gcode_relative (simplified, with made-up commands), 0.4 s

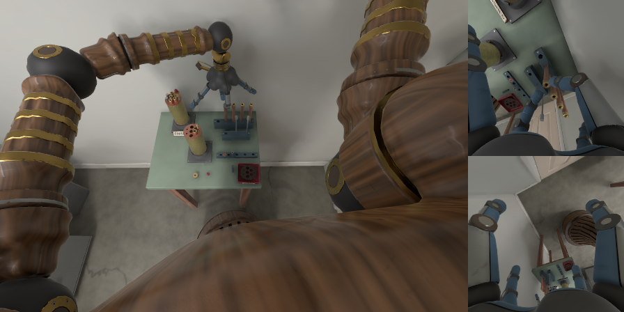R 108 -751 427, 0 0 -100, 0 100 0, 195, tips 0 -110 179, 109 0 179, 0 109 179, -109 0 179. L 642 -199 202, 0 0 -100, 100 -8 0, 27, tips 0 23 179, 146 0 158, 0 -23 179, -143 0 160. Base. Camera 94 -27 827, 39 -16 -91, -37 -93 0

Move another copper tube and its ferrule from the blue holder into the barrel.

T1 G91 G1 X0.2 Y-0.3 Z-0.2
T2 G91 G1 X0.4 Y-1.8 Z-20.0 A0.0 B0.0 C0.0 S26.3
